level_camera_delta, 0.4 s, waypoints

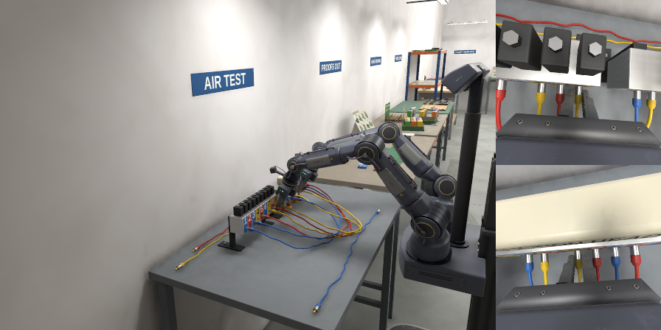R 230 639 1779, -40 90 14, 50 9 86, 13. L 118 639 1590, -32 91 28, 51 -9 86, 13. Base. Camera 746, -1 27 96, 100 4 0

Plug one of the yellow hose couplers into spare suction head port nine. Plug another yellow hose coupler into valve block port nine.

R501499498508500495487 L487502507501501505487 B500500500
